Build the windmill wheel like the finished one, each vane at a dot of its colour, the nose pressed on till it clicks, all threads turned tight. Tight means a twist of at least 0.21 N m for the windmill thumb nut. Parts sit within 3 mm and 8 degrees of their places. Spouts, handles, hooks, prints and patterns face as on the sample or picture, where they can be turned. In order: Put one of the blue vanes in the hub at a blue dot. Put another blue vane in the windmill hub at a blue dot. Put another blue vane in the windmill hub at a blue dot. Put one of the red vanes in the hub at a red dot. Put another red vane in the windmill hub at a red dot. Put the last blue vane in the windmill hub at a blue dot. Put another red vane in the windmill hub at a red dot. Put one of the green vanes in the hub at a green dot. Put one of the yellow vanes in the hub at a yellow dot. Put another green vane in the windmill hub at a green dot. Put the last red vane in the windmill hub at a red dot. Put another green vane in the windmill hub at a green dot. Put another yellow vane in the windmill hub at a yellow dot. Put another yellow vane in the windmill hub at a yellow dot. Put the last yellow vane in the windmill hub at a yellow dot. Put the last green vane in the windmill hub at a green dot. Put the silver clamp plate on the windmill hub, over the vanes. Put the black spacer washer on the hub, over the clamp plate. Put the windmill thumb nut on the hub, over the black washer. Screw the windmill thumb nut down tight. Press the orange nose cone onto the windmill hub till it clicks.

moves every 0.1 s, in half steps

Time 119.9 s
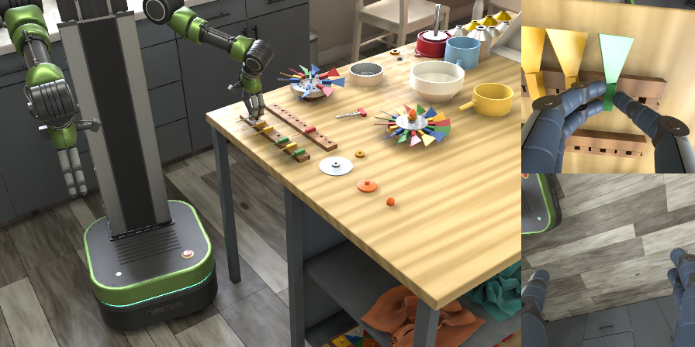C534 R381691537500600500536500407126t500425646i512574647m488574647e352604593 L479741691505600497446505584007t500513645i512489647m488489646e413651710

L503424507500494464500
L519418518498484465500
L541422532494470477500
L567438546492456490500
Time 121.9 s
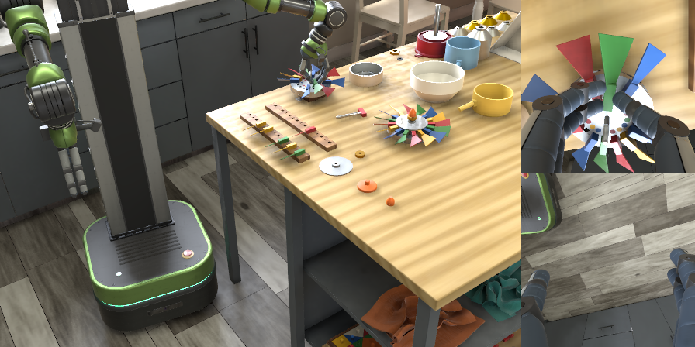C534 R381691537500600500536500407126t500425646i512574647m488574647e352604593 L533730726503600504402503481007t500513645i512489647m488489646e471636715

hold
hold
hold
L498498502
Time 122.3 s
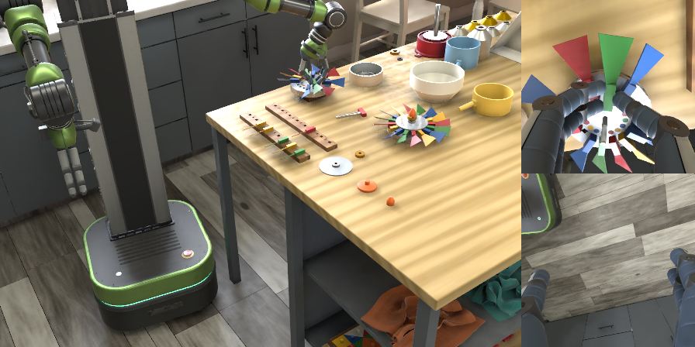C534 R381691537500600500536500407126t500425646i512574647m488574647e352604593 L533730725502600504402503482007t500513645i512489647m488489646e472636715

hold
L500500500500500498500
L498500500501498496500
L498502500
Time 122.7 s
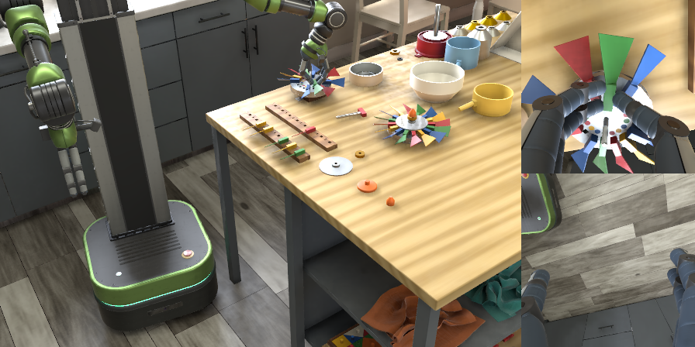C534 R381691537500600500536500407126t500425646i512574647m488574647e352604593 L533730725503600504402504481007t500513645i512489647m488489646e471636715

hold
L498504500
L498506500
L498508502
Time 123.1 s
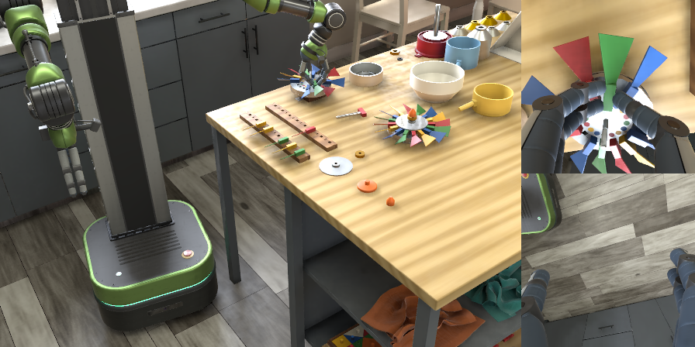C534 R381691537500600500536500407126t500425646i512574647m488574647e352604593 L533731725504600504402505481007t500513645i512489647m488489646e471636715

L498508502
hold
hold
hold
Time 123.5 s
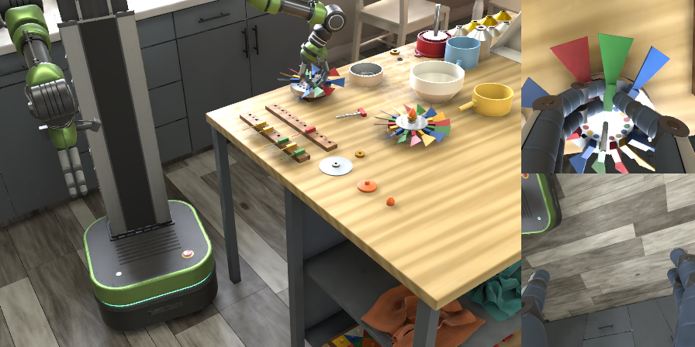C534 R381691537500600500536500407126t500425646i512574647m488574647e352604593 L533733725504600504402505481007t500513645i512489647m488489646e472635715

L498500502t500494497i500506497m500505498
Lt500498499i500502499m500502499
Lt500501500i500499500m500499500
Lt500502500i500498500m500497500
L496496501t500503500i500497500m500496500
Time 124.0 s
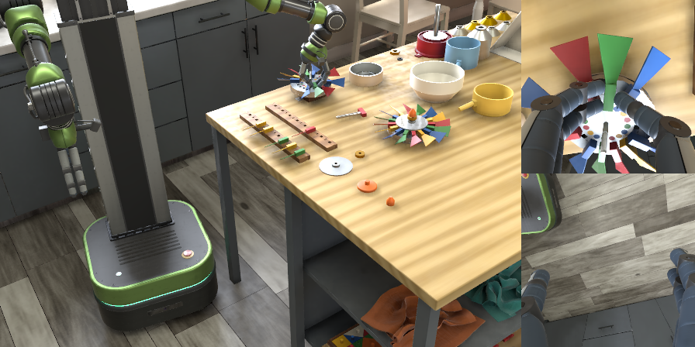C534 R381691537500600500536500407126t500425646i512574647m488574647e352604593 L533733725504600504402505481010t500515645i512488647m488488646e473635715

L496492501t500504500i500496500m500495500
L498486502500500498500
L501480504t500503500
L508482512501502494500t500501500i500497500
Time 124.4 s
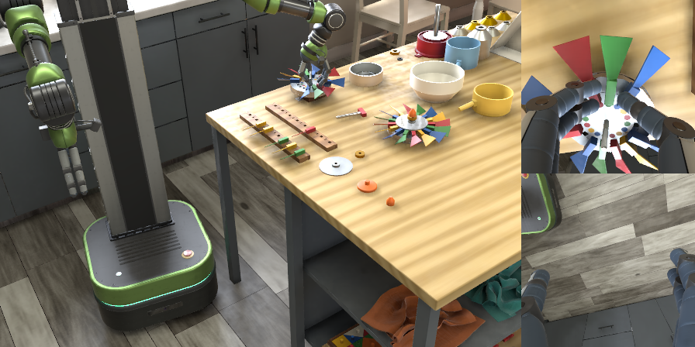C534 R381691537500600500536500407126t500425646i512574647m488574647e352604593 L533731725505600505402505481018t500519645i512484647m488483646e471637715

L513486519501502492500
L515496519501502492500
L512502514501502494500
L506508509501502496500t500500501
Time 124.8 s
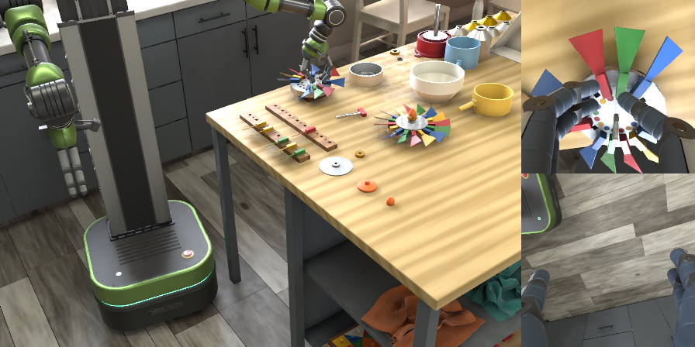C534 R381691537500600500536500407126t500425646i512574647m488574647e352604593 L536730728509599505402509482020t500519645i512482647m488483646e471636716

L501512504m500499501
L500510502
hold
L498496502
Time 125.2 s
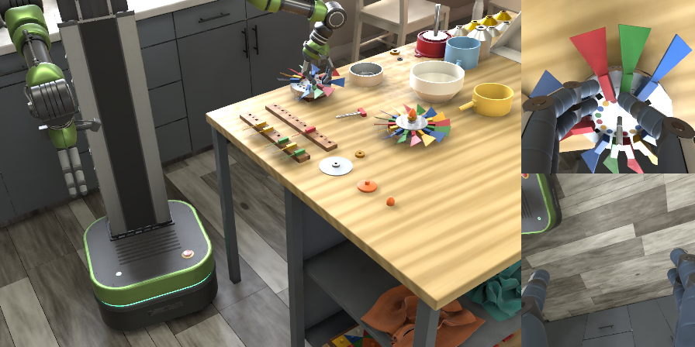C534 R381691537500600500536500407126t500425646i512574647m488574647e352604593 L537732729510599505402510483020t500519646i512482647m488482647e472635716

L496488499
L496482499500498500500
L497478493500494500500
L494484479500480500500
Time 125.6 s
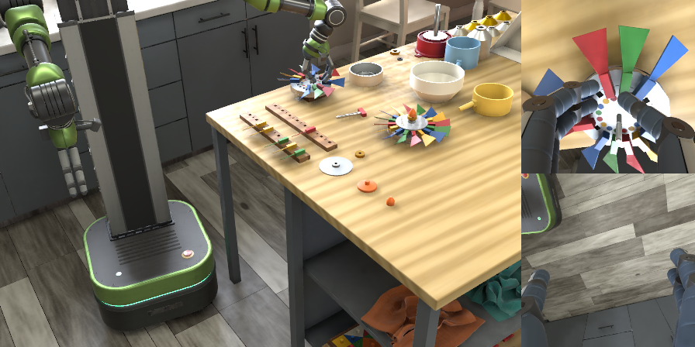C534 R381691537500600500536500407126t500425646i512574647m488574647e352604593 L537730728509599505402510481020t500519646i512482647m488482647e471637716

L489490459500462500500
L485496436498440502500
L484498418496422501500
L480498405496412501500
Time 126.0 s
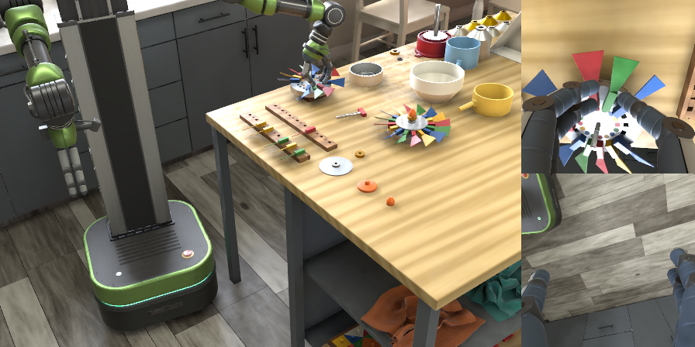C534 R381691537500600500536500407126t500425646i512574647m488574647e352604593 L535729719507599508413510452020t500519646i512482647m488482647e467639713

L479498399496406501500
L478498397496404501500
L478498397494402499500
L478498397494402499500
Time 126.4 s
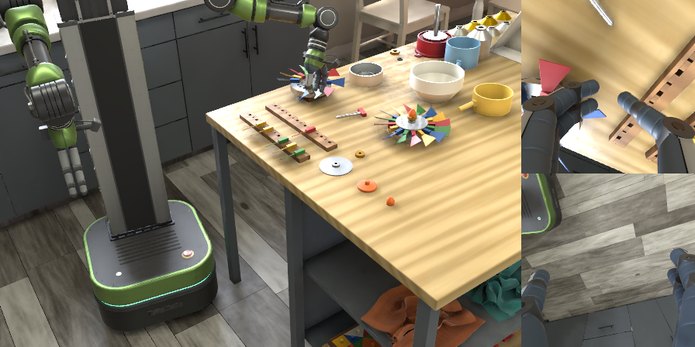C534 R381691537500600500536500407126t500425646i512574647m488574647e352604593 L532729701502600509452508412020t500519646i512482647m488482647e457644709

L478498397494402499500
L480498397494402497500
L479498399494404497500
L481500403495408495500
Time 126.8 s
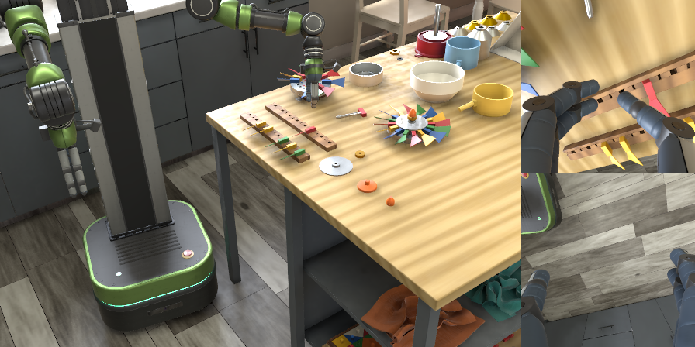C534 R381691537500600500536500407126t500425646i512574647m488574647e352604593 L528729682498600506509506401020t500519646i512482647m488482647e445648705

L481504411497416495500
L486522430497434495500
L488540453496454497500
L494548477498474498500
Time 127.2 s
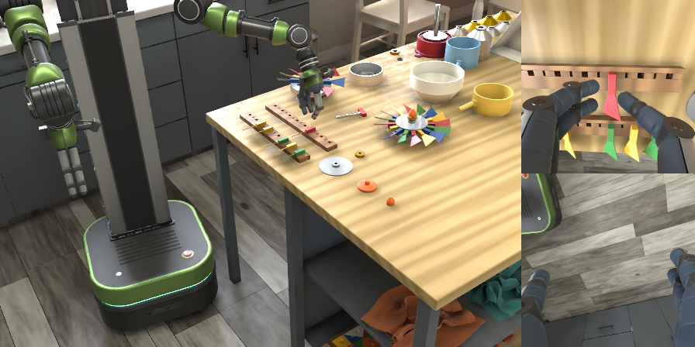C534 R381691537500600500536500407126t500425646i512574647m488574647e352604593 L526732669498600503550504413020t500519646i512482647m488482647e439650703

L495542491
L498524498
hold
hold
